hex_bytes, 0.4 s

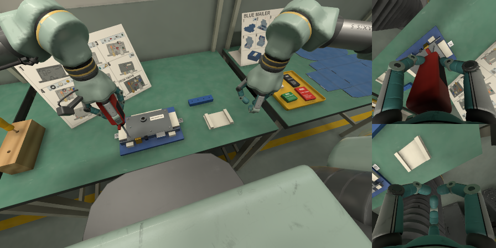R 219 367 333, 0 100 0, 73 0 -68, 15, tips 0 -15 132, 14 8 132, -13 8 133. L -227 352 280, 1 100 -1, -98 1 -18, 39, tips 0 22 145, 24 -16 146, -27 -17 145. Base. Camera 536, 0 82 57, 100 0 0

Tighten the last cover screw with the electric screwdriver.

800800800800800800E4C8008008008008008008008008008018007ED80E7F8819D5A800800800800800800800800800800800800
